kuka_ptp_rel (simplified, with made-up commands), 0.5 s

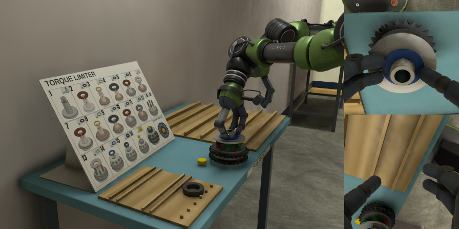R joints -50 -27 119 -19 -56 -149, 278 -34 130, 0 0 -100, -91 -42 0, 55, tips 0 -36 145, 12 36 147, -12 36 146. L joints -31 -23 108 -37 -100 -69, 283 176 79, 0 0 -100, 15 99 0, 41, tips 0 30 129, 12 -28 131, -12 -29 131. Torso joints 838. Base. Camera 14 1018 392, 46 -85 -28, -88 -47 0

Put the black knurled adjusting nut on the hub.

R: GRIP(54.9)
L: PTP_REL {A1 5.83, A2 -2.18, A3 6.37, A4 -1.35, A5 -0.68, A6 -6.07}
L: GRIP(50.0)
L: SET_thumb({thumb_x 0.0, thumb_y 2.1, thumb_z 1.2})
L: SET_index({index_x 0.0, index_y -1.8, index_z 0.0})
L: SET_middle({middle_x 0.0, middle_y -1.3, middle_z 0.5})
